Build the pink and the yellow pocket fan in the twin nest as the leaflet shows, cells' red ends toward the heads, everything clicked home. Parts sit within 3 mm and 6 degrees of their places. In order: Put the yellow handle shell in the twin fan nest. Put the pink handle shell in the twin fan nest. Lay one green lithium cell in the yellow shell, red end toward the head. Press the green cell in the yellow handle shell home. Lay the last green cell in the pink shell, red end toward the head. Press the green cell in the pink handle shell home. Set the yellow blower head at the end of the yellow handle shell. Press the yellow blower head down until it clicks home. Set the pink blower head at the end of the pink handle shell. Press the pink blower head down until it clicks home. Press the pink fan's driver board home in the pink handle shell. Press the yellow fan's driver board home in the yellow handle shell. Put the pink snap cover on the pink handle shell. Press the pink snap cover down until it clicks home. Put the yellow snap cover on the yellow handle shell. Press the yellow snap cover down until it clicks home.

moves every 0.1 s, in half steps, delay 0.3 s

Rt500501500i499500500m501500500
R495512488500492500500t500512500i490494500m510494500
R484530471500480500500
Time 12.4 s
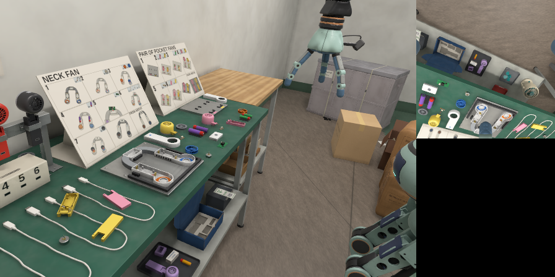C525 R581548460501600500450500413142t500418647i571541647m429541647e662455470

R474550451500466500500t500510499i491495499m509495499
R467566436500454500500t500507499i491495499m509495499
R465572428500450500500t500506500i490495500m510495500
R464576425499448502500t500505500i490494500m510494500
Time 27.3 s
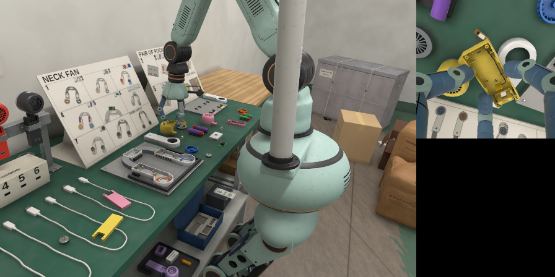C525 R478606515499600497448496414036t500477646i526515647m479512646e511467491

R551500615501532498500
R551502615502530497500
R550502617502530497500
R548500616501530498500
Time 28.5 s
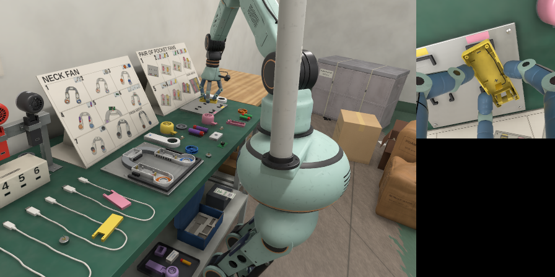C525 R511607590499600496405498469036t500477646i526515647m479512646e529484529

R521524548502514501500
R506534517
R501524503
hold
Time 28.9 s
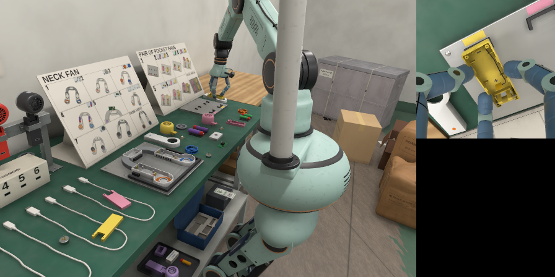C525 R520608609499600495401499487036t500477646i526515647m479512646e535497540

hold
hold
R486514501503498499500
R476526503504498497500
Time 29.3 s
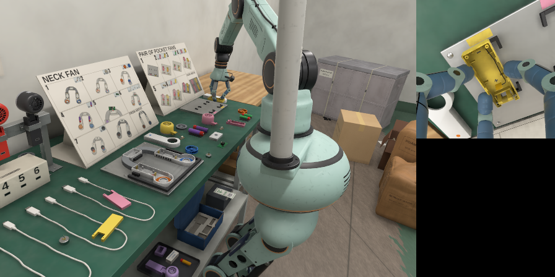C525 R521612610499600496401498488036t500477646i526515647m479512646e535501542

R483520502
hold
R500500500
hold
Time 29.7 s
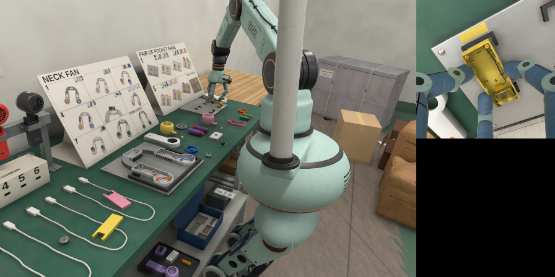C525 R518616611500600497401499487036t500477646i526515647m479512646e534503543

hold
R500506500
R500510500499500502500
R500512500
R500510500
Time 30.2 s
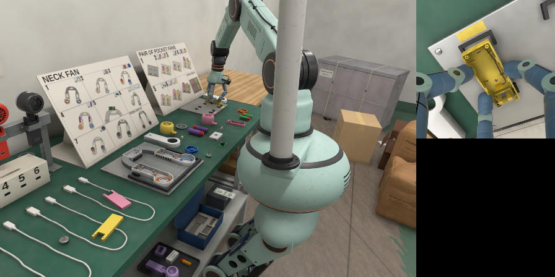C525 R517616611500600498401499487036t500477646i526515647m479512646e533504543

R501510498
R500500500
hold
Rt501503499i487492495
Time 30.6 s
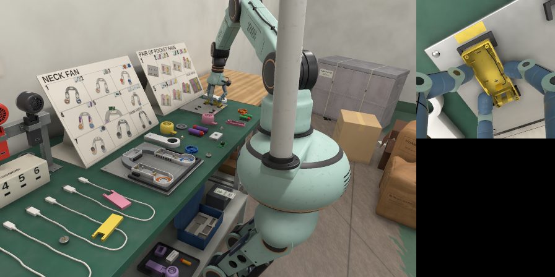C525 R517618611499600497401499487036t500477646i526515647m479512646e533505543

hold
hold
hold
R500494500
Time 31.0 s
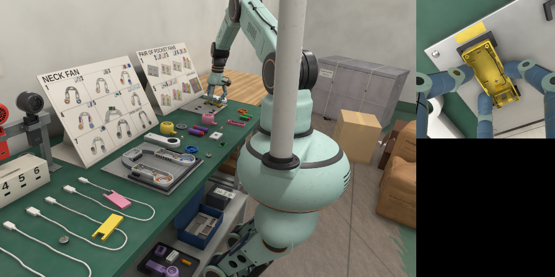C525 R517618611499600497401499487036t500477646i526515647m479512646e533505543

R501490498
R501492498
hold
hold
hold
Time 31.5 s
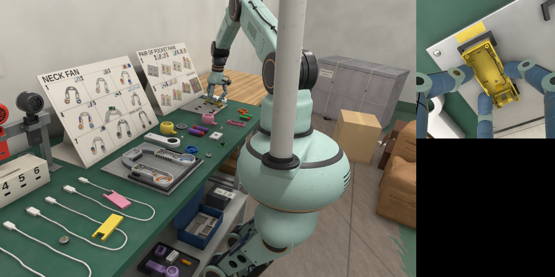C525 R518617611499600497401499487036t500477646i526515647m478512646e533504543

R499502502498502499500
R501508503497504498500
R501512503497506498500
R502512501
R500508500
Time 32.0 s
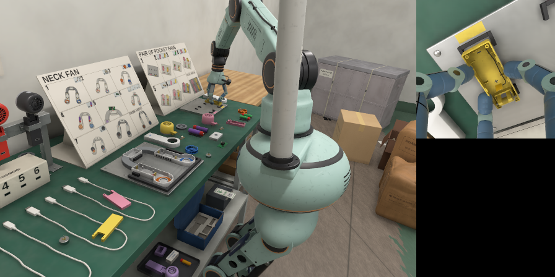C525 R518617611499600496401499488036t500477646i526516647m478512646e533505543

hold
R500502500
hold
hold
Rt500502499i492495497m503502499
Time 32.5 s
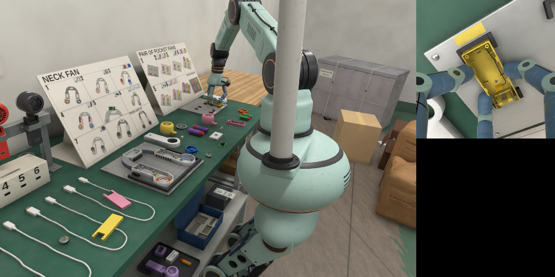C525 R518619611500600495400500490036t500477646i526515647m479512646e533507544

Rt500501500i499499500m501500500
Rt500498500i501501500m498501500
Rt500496500i503502500m496502500
Rt500492500i504502499m494504500
Rt500491500i504502499m493505501
Rt500493501i502501500m493505502
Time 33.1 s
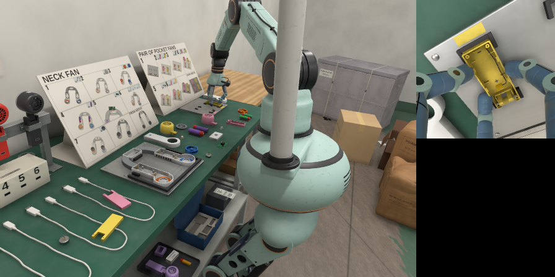C525 R518619611500600495400500490037t500477646i528516647m478512646e533507544

Ri498499500m494505502
R499494502t500499501m494505502
R497478501503500499500m494505502
R498464499504500500500t500501500i499499500m498502501
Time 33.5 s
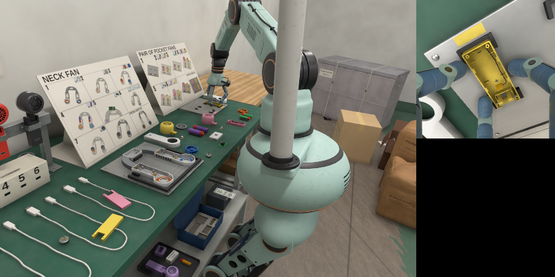C525 R518619611500600495400500490050t500467646i531518647m474515645e533507544

R501462498506500501500m502499500
R502468501507500499500m503498499
R500484500m503498499
hold
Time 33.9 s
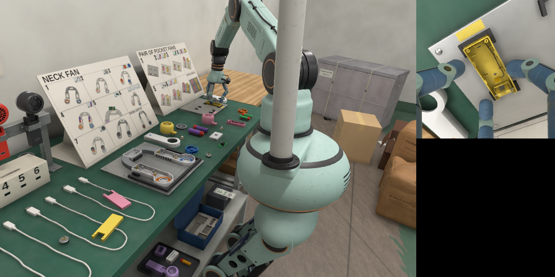C525 R517615611500600497400500490054t500467647i529517647m468519647e533503543

hold
R508482486500492500500t500497500i502501500m498501500
R517468466500480500500
R531478435500462500500t500498500
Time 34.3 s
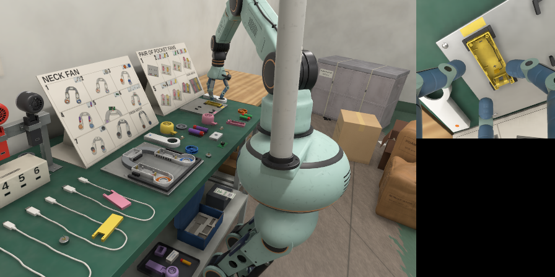C525 R518610611500600500400500490051t500467647i529517647m471517646e533499541

R544496408498446499500m499500500
R549502395498438499500
R552504389498436499500
R551504391498438499500
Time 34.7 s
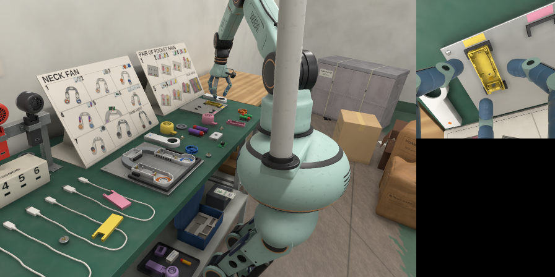C525 R520606606500600501402500479054t500465647i530518647m470518647e535490536

R551506391498436499500
R549504399498440499500
R543504410498446499500
R534504427498456499500
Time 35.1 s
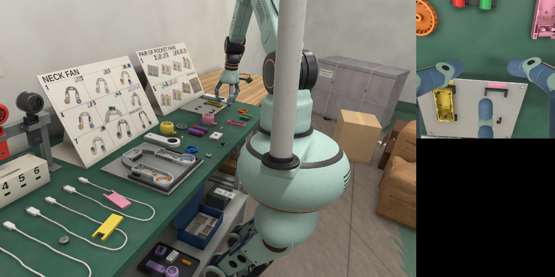C525 R531607583500600501422500438055t500464647i531518647m469518647e539476525

R526502446498468499500
R515500469498482499500
hold
hold
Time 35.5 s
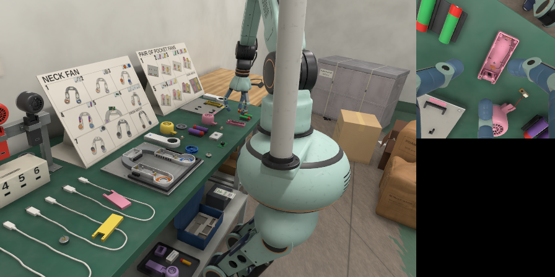C525 R542608560500600501458500409055t500464647i531518647m469518647e542469518

hold
R489522499
R479544497
R482550499
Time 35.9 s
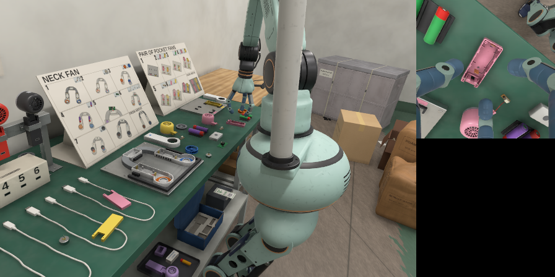C525 R544608556500600500466500406055t500464647i531518647m469518647e543468517

R491546500500498500500
R498536499
R501526498
R500512500
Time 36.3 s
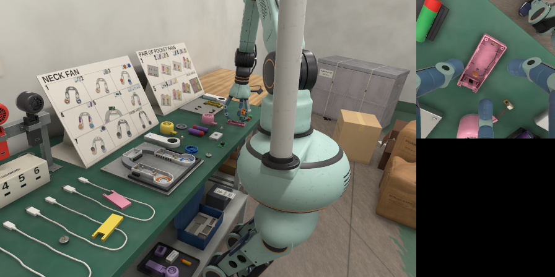C525 R541615555500600500466500406055t500464647i531518647m469518647e540473522

hold
R500500500
hold
Rt500506500i495497500m505497500
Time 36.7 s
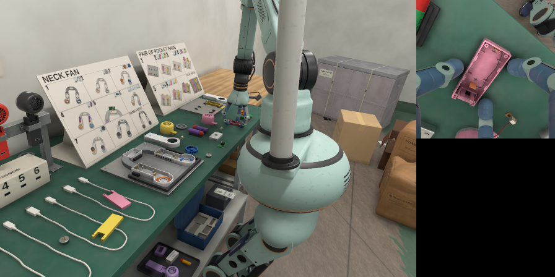C525 R540621555500600499467500406055t500464647i531518647m469518647e539477526

Rt500511500m509495500
Rt500505500m504498500
Rt500502500i495497500m504497500
Rt500500499m499500500
Rt500504499i498498499m502498499
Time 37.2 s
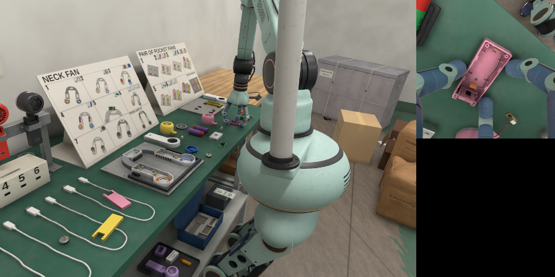C525 R540621555500600500467500406046t500470647i527516647m473516647e539477526

Rt500508498i496497498m506496498
Rt500510497i494496497m509494496
R500498500t500508497i494495497m508494497
R500482500t500508497i495494498m505494498
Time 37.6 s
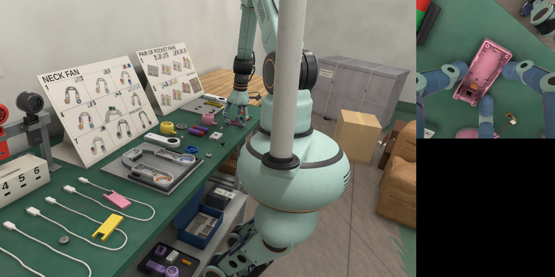C525 R540621555500600500467500406042t500470647i524515647m475515647e539477526

R500466500i496495498m505494498
R500460500
R500464500
R500480500
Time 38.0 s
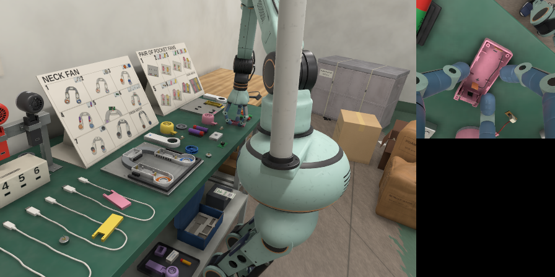C525 R540620555500600500467500406036t500472647i520514645m480515645e539476525

R500494500
hold
hold
R494474506500502500500
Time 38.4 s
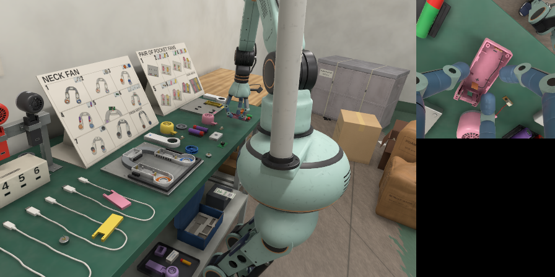C525 R540613555500600500467500406035t500472647i520514645m480515645e541471520

R482452515499502502500
R455462539494504503500
R429488566488508505500
R415500583487510507500
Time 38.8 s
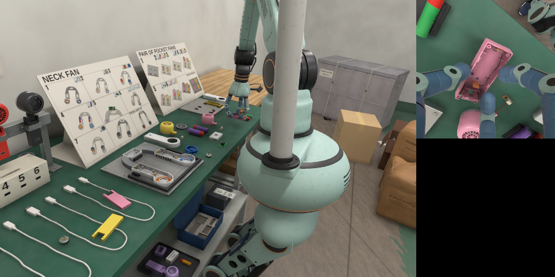C525 R540611556500600500466500406033t500473646i519513645m481514645e541470518

R413502582489510508500
R413502578489510508500
R416504577489508508500
R434520562490506506500
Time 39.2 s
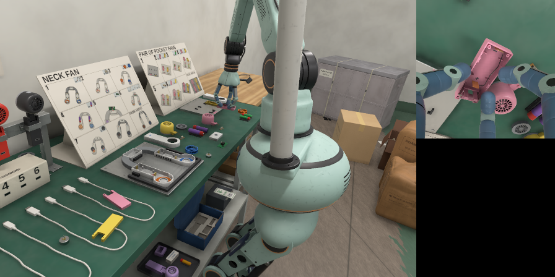C525 R526606569497600493461492408033t500473646i519514645m482514645e537474522

R454536546494506503500
R475544525498504503500
R492540507
R501524498
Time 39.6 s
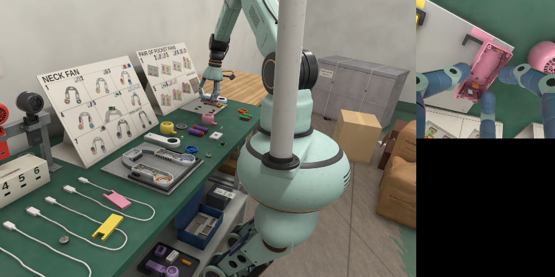C525 R509607584492598484456483412033t500473646i519514645m482514645e530487532

hold
R502500501
hold
hold
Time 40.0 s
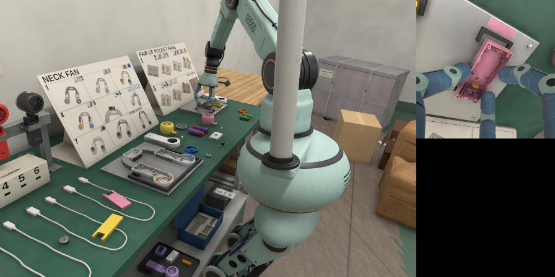C525 R505615587491598483455481413033t500473646i519514645m482514645e529495536

R502506501499498502500
R502510501501496503500
R502512501
R501510498
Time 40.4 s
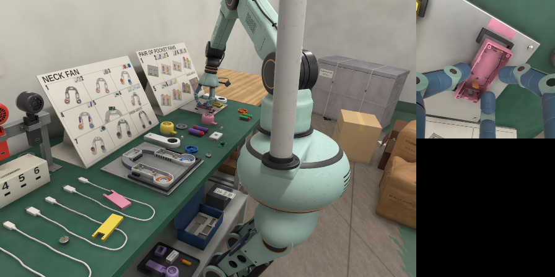C525 R506615587490598484455481413033t500473646i519514645m482514645e529495536

R501506498
R500504500
hold
hold
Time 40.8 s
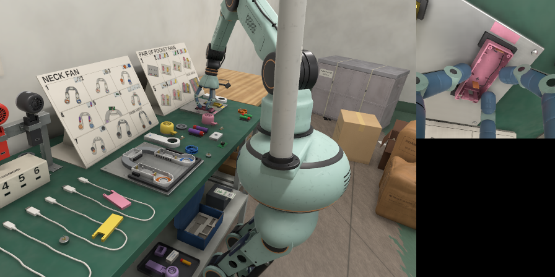C525 R506617587490598484457481412032t500474646i519514645m482514645e529496537

Ri498495499
Rt500504499i500497499m500496499
Rt500498500i505500501m494500501
Rt500494501i509502502m490502502
Rt500494501i510502502m489502502
Rt500494501i509503502m493502501
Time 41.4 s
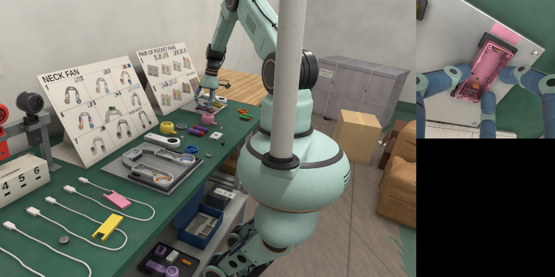C525 R506618588490598484457481412033t500473646i519514645m482514645e529496537

Rt500495501i504501501m497501500
Rt500495501i501501500
Rt500495501
R500492500504500497500t500495501
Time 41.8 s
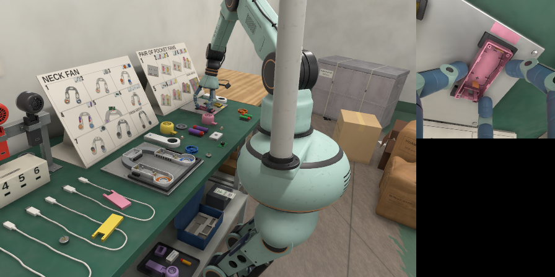C525 R506617587490598484457481412049t500469646i529517647m472516647e529496537

R498482499510500494500i499500500
R498472499515502490500t500499500
R499468497517502489500t500502500
R498470499515500490500t500503500
R498476499512500491500
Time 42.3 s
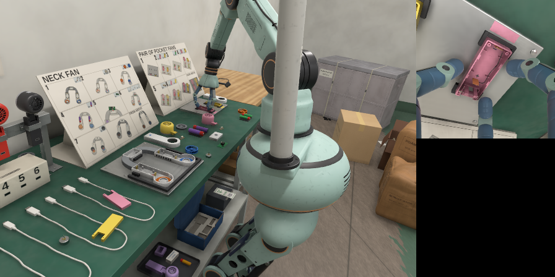C525 R506616588492599488456485411053t500464647i529517647m471516647e528493535

R498488499507500495500
hold
hold
R502488501
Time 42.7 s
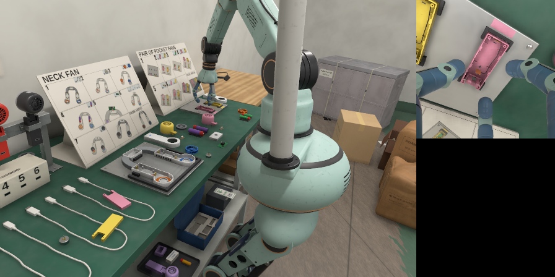C525 R506609587499600499455498411051t500467647i528517647m471516647e526486529

R502478501
R500482500
hold
hold
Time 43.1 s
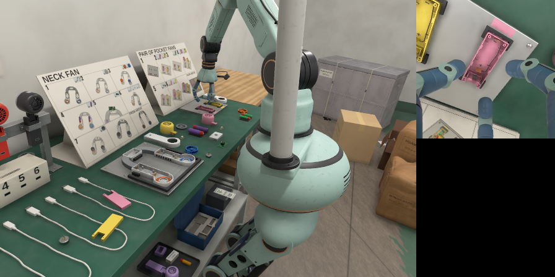C525 R506609587500600500455500411050t500467647i528517647m471516647e526485528

hold
Rt500498501i502501501m498501501
Rt500486503i512507503m488507503
Rt500472503i527515503m473516503
Rt500459500i536520500m464521500
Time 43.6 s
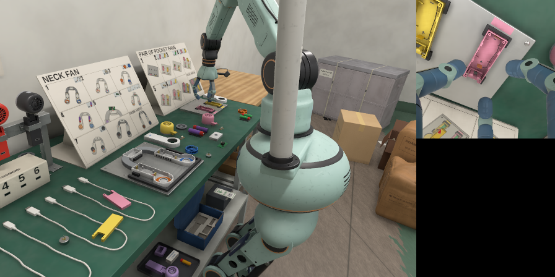C525 R506606588500600500455500411050t500467647i528517647m471516647e527484528

Rt500469497i531517496m470518496
Rt500479496
hold
Rm497502499
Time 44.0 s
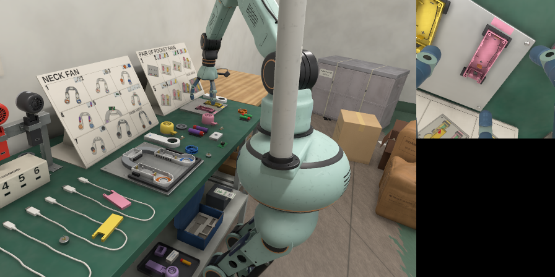C525 R506606588500600500455500411121t500431650i559534650m441534650e527484528

Ri501501500
R513500498t500510500i491495500m509495500
R541502495t500513499i489494500m511493500
R574504491t500511499i490495500m510494500
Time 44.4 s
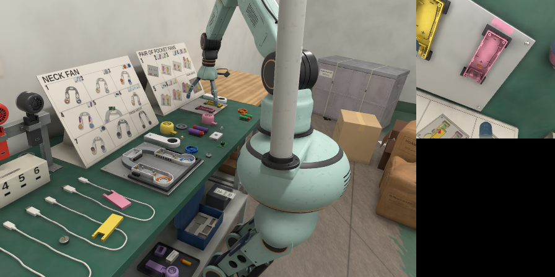C525 R506606587500600500455500411142t500417647i571540646m429541646e527484528

R604504486t500508500i491495500m510494500
R619504484t500506500i490494500m510494500
R622506483t500505500i490494500m510494500
R619506484t500506500i490494500m510494500
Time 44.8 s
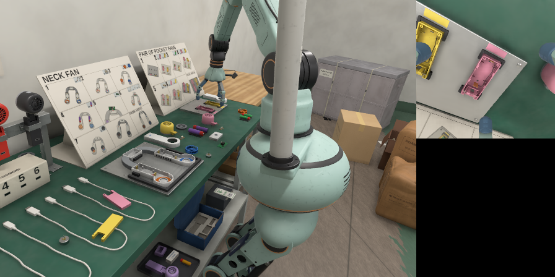C525 R518606586500600500455500411122t500430646i560535647m440534647e531482528

R616504484t500507500i490494500m510494500
R599504486499498497500t500508500i490494500m510494500
R577504490t500509500i490494497m510494496
R554504493t500509500i490494492m510494492
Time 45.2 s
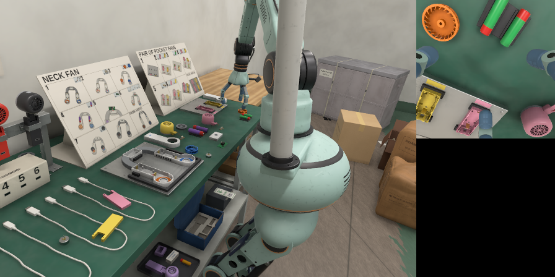C525 R544608582499600500455500411098t500438647i547527647m453527647e543478528

R527502497t500509500i490494489m512493487
Rt500509498i490494489m510494490
Rt500512492i490495493m509495494
Rt500512490i491495497m508496498
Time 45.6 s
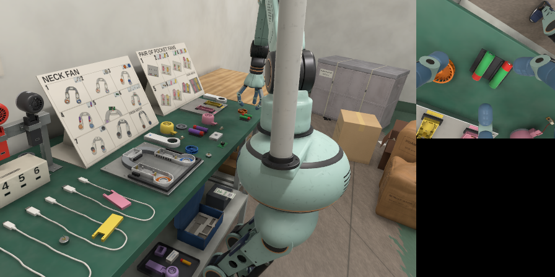C525 R559608580500600500456500410070t500449647i534519642m467519641e552476528

Rt500512489i494497499m505497499
R491504500t500511493m503498500
R482508499t500508496
R480520498t500506499
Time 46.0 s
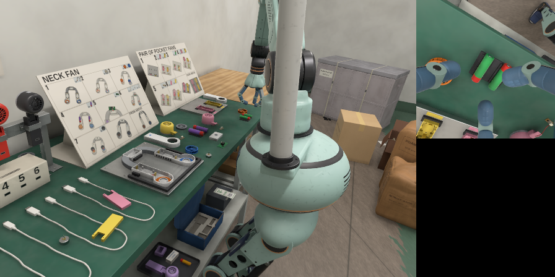C525 R560608580500600500456500410042t500464638i522513633m478513633e552476528

R485534498m501500500
R493546501t500495502i496498498m504498498
R497552501t500502500i499500500m501500500
R500548500
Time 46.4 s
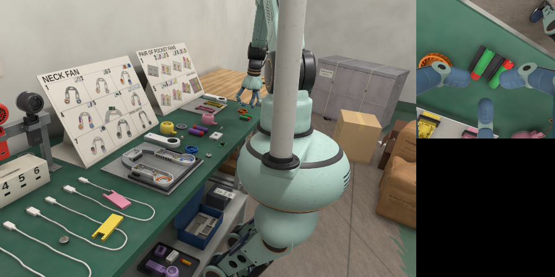C525 R556612580500600500456500410033t500475633i521512633m480512633e551478529

R500536500m498501501
R500520500
Ri501500500
hold
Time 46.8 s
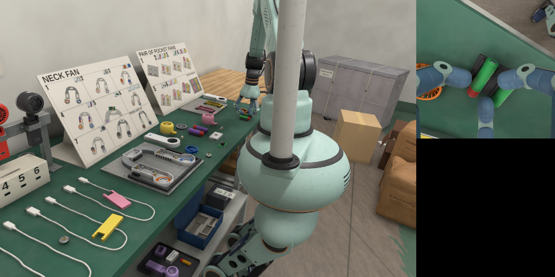C525 R556622580500600499456500410030t500476633i519512632m481511633e550484535

hold
Rt500508500i493496500m508496500
Rt500501499i498499499m502499499
Rt500503498i495497498m505497497
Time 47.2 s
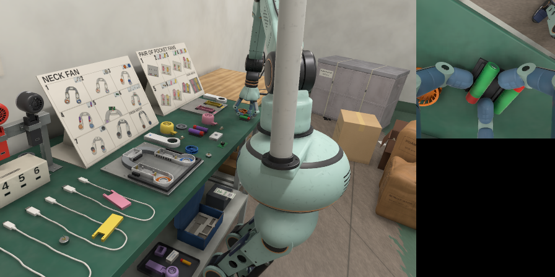C525 R556623580500600500456500410030t500477633i520512632m480511633e550486536

Rt500505497i493496496m507496495
Rt500500501i500500501m500500501
Ri500500502m502499502
Ri503501502m501498502
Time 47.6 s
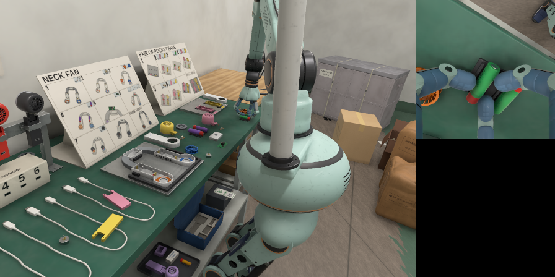C525 R556623580500600500456500410021t500481632i515509631m485509631e550486536

Rm503498501
Rt500502500i499499500m500499500
Rt500504498i495497498m503498498
Rt500507496i492495495m506496495
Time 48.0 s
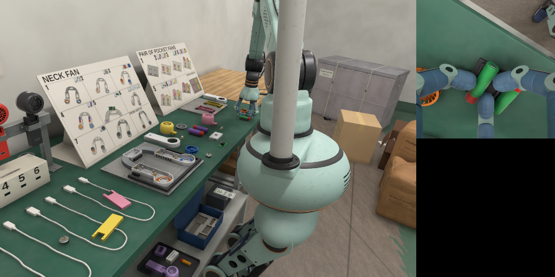C525 R556623580500600500456500410019t500480633i515509633m487507632e550486536

Ri492495495m507495494
R500496500t500506497
R500486500t500507497m505495496
R500472500
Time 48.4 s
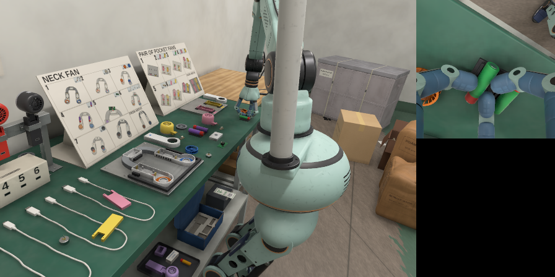C525 R556623580500600500456500410014t500482632i512508632m489507632e550486536

R500458500
R501458498
R500476500
R500494500
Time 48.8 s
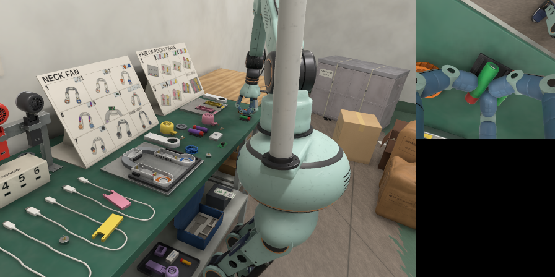C525 R556619580500600500456500410010t500482632i508508630m493508630e550484534

hold
hold
R496468503
R488442509
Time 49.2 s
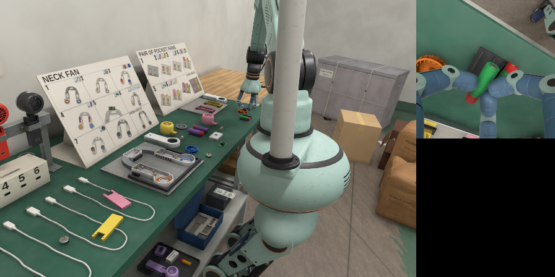C525 R556615580500600500456500410010t500482633i508508630m493508630e550480531

R455454532
R419482556
R403496568
R399498570
